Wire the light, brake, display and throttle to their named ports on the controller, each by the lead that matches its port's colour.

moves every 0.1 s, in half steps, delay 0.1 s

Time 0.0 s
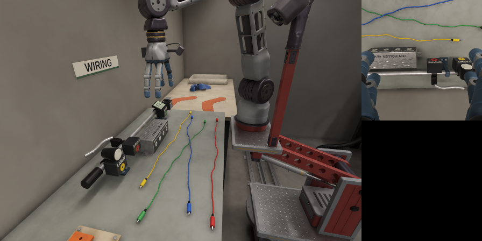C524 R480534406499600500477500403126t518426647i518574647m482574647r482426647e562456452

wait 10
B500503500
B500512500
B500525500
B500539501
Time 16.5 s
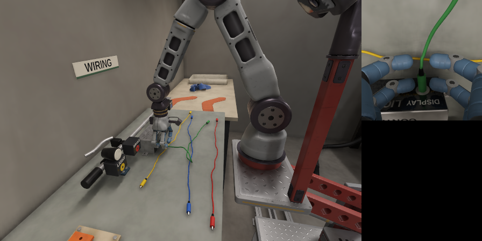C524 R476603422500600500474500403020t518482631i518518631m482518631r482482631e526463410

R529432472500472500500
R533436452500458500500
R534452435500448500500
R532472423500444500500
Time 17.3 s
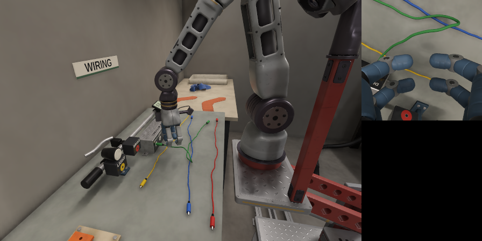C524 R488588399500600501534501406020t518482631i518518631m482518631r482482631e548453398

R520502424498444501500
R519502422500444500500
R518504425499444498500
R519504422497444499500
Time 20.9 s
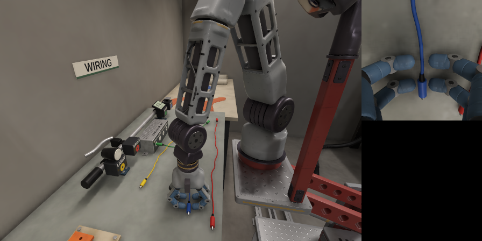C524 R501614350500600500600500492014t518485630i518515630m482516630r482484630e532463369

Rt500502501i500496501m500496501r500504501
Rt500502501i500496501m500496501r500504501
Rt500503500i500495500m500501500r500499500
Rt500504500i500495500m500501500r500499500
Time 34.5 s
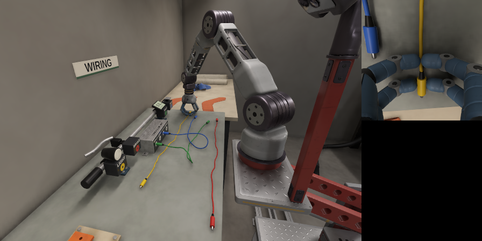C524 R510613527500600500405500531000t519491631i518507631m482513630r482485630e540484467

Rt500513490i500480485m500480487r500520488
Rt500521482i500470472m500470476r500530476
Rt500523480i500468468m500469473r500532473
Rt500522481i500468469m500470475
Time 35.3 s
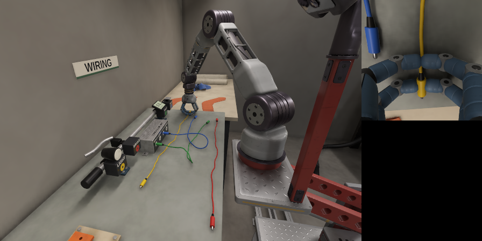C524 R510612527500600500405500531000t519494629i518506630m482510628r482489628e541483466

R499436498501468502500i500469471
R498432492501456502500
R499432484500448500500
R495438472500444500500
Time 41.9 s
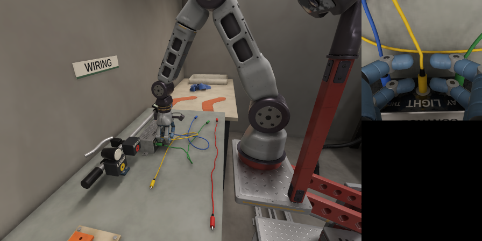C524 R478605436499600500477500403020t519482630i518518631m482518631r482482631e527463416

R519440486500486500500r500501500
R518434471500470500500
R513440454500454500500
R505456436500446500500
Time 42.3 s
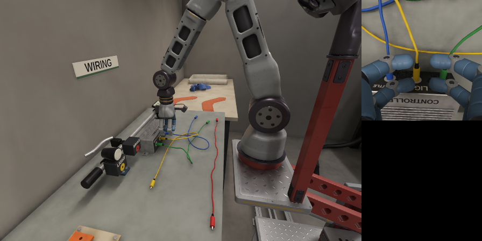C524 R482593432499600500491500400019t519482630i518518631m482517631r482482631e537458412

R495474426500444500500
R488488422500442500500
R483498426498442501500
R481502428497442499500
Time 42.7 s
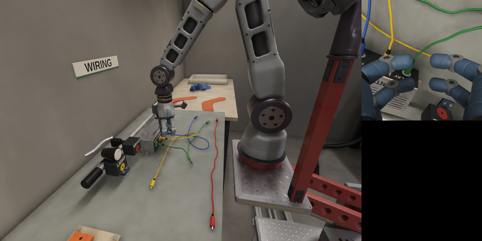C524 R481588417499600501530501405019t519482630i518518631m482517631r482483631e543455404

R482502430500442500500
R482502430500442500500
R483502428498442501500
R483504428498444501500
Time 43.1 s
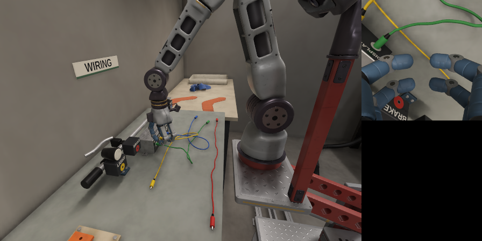C524 R477589403499600500565501424019t519482630i518518631m482517631r482483631e541455399

R483504426500444500500
R482504424500444500500
R482504424500446500500
R483502428498452501500
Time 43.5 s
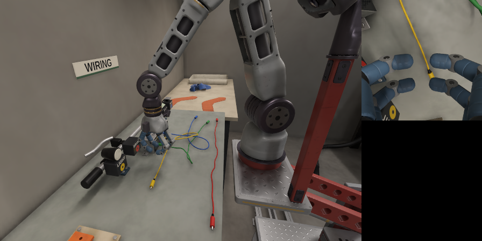C524 R474589387500600501589501455019t519482630i518518631m482517631r482483631e538457394

R484502436498460501500
R487502445498470501500
R490502463500482500500
R495502483500492500500
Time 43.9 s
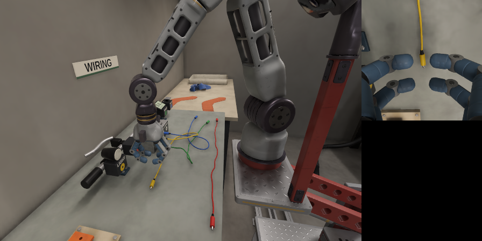C524 R471590375499600500598501479019t519482630i518518631m482517631r482483631e535458389

hold
hold
hold
R501516502t500498500i500501500m500502500r500498499
R501536504499498498500
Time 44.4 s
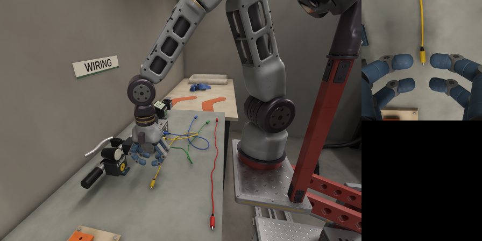C524 R470590374499600500598501481019t519482630i518518631m482517631r482483631e534458388

R502556506499496498500r500499500
R502564508500494500500
R502568506500494500500
R501566504
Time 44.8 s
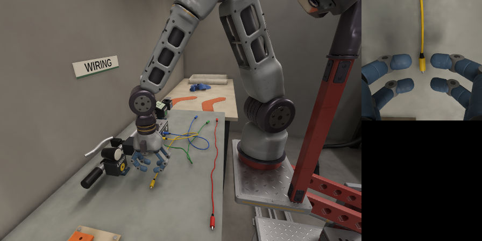C524 R470600375500600500599500484022t519481630i518519631m482519631r482481630e527462387

R501556502
R501544502
R501532502
R500522500
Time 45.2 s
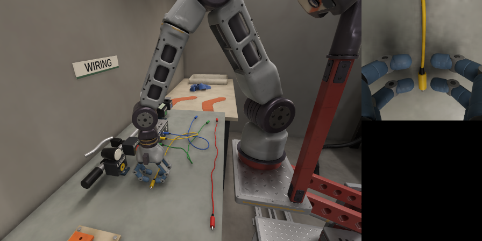C524 R471611375500600500599500485022t519481630i518519631m482519631r482481631e518467385

R502510499
hold
hold
Rt500504500i500497500m500497500r500503500
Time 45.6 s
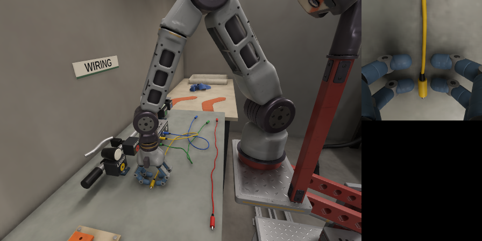C524 R471614375500600500599500485022t519481630i518519630m482519630r482482630e516468385

Rt500505500i500495500m500495500r500504500
Rr500504500
R500502500t500503501i500496501m500496501r500504501
Rt500502501i500496501m500496501r500504501
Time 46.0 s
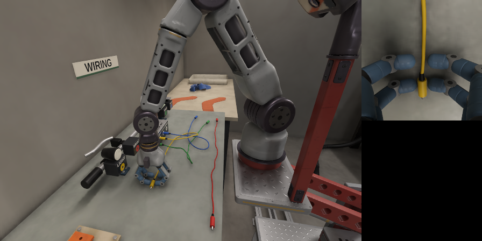C524 R471614375500600500599500485013t519485630i518514630m482515630r482485630e516468385

Rt500503501i500495501m500495501r500504501
Rt500503500i500495500m500500499r500500501
Rt500504500i500495500m500501500
Rt500504500i500495500
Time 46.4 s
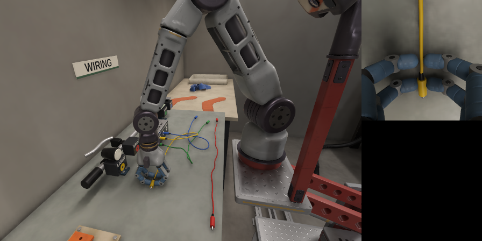C524 R471614375500600500599500485004t519489631i518509631m482513631r482487631e516468385

Rt500504500i500495500
Rt500504500i500494500
Rt500504500i500499500
Rt500504497i500492495m500492496r500508496
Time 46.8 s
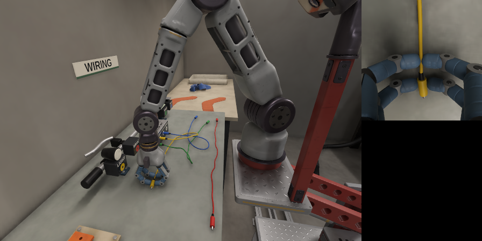C524 R471613375500600500599500485000t519492631i518508632m482514631r482487631e517468385

Rt500513489i500478483m500478485r500522485
Rt500520482i500468471m500469474r500531473
Rt499522481i500467469m500468472r500532471
R500494500t499519484i500471473m500469474r500532473
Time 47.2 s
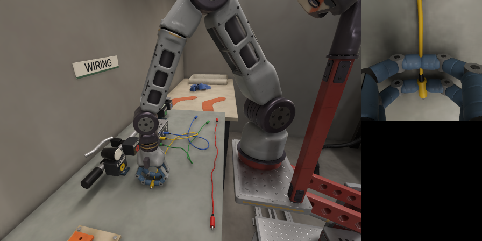C524 R471614375500600500599500485000t519495628i518503628m482511628r482489629e516469385

R500482500m500469475
R500472500498504501500t501519485r500531474
R500468500498514501500
R500470500499528498500
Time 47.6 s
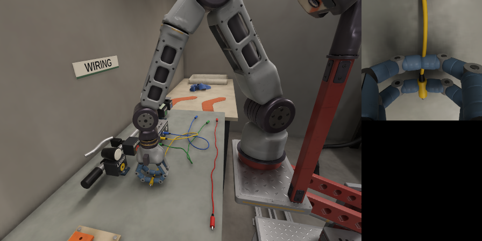C524 R471610375500600499599500483000t519495628i518504628m482511628r482490628e518467385

R500472500501542497500t499519484i500470472
R498476501502550499500
R500476500500556500500
R500478500500558500500
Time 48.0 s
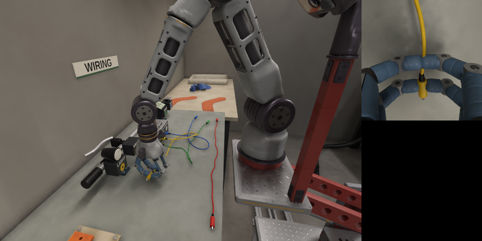C524 R471605375500600500590500455000t518495628i518504629m482511628r482490628e523464386

R500480500500560500500
R497480499502560499500
R499480498502560499500
R499480498500560500500
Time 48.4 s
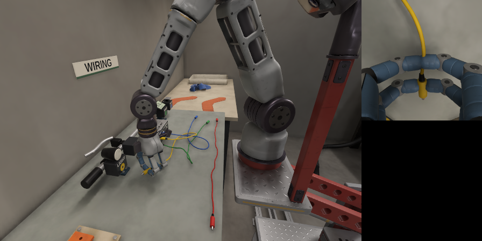C524 R471600375500600500564500423000t518495628i518504629m482511628r482490628e526462387

R500480500500560500500
R500480500499560498500
R499480498501558497500
R499478498502558499500
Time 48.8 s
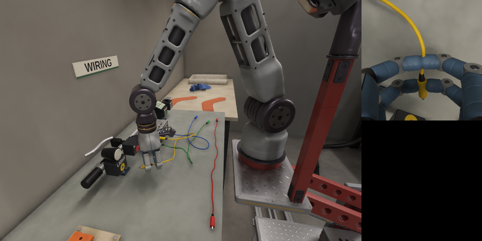C524 R471596375500600499527499404000t518495628i518504629m482511628r482490628e529461388

R499476496500560500500
R499470492500556500500
R498462482500550500500
R490476474500534500500
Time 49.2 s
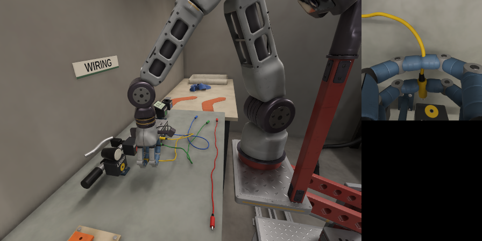C524 R470591374500600500488500401000t518495628i518504629m482511628r482490628e533459388

R469510470500518500500
R459540477
R463542489
R477530501
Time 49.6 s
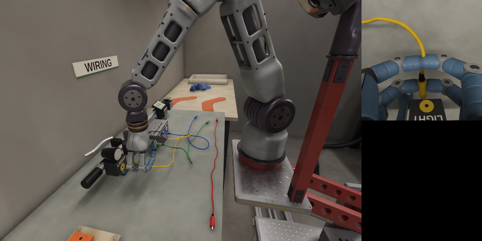C524 R465593369500600500476500403000t518495628i518504629m482511628r482490628e529461385

hold
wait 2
R500500500
hold
R497500499
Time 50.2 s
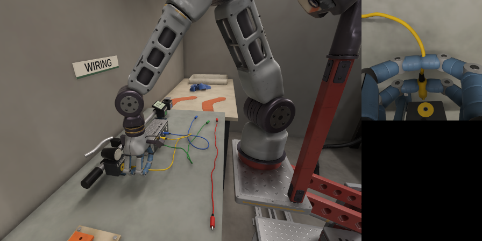C524 R463596369500600499477500403000t518495628i518504629m482511628r482490628e525463385

R494500500
R487500500
R483500499500502500500
R479502500
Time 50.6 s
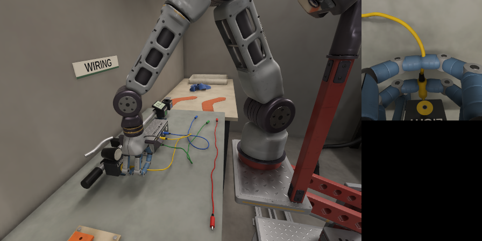C524 R461596369500600500477500403000t518495628i518504629m482511628r482490628e524464385

R482502502502502499500
R482500504
R482498504
R482500504
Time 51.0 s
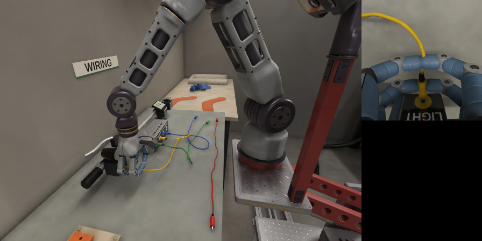C524 R457596369500600500475500403000t518495628i518504629m482511628r482490628e522465384

R480500504
R477500505
R475500506r500532474
R470500505
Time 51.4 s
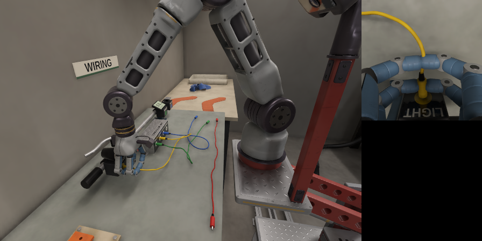C524 R455596370501600501475501403000t518495628i518504629m482511628r482490628e520466384

hold
hold
hold
R490500501
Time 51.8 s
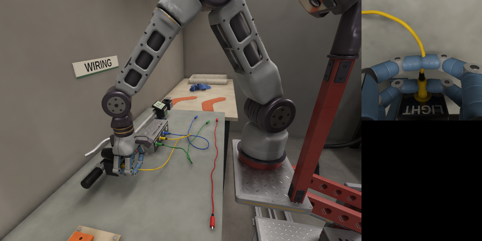C524 R454596370500600501475501403000t518495628i518504629m482511628r482490628e519467384

R501500497
R502500499
hold
hold
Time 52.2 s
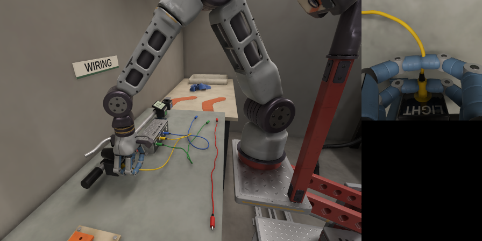C524 R455596370500600501475500403000t518495628i518504629m482511628r482490628e520466385

R498500501r500531475
R496500501t501513490i500478481m500476483r500524483
Rt500499498i500497495m500492496r500508496
Rt500489502i500511501m500505501r500495501
Rt500488503i500514502m500507502r500493502
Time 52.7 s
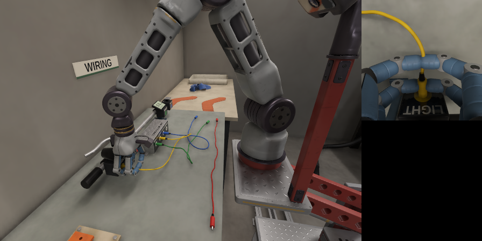C524 R455596370500600500475501403000t518494628i518504629m482512629r482489629e520466385

R497502499t501490503i500516503m500507502r500492502
Rt500496501i500509501m500504501
Ri500502500m500501500r500499500
Ri500498500m500499500
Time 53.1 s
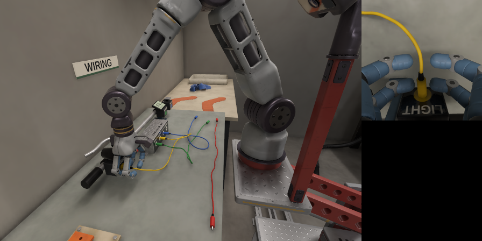C524 R454596370500600500475500403021t519482631i518520631m482518630r482482631e519466385

R500498500t500501500
R500494500
R500488500
R504480499
R521474493500498500500
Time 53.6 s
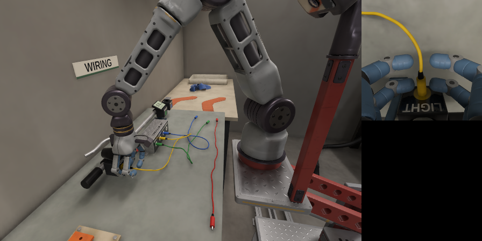C524 R454595370500600500475500403019t518483631i518518631m482518630r482482630e520466385

R539468485500492500500
R557472476500478500500
R569480467500464500500
R575490464500452500500
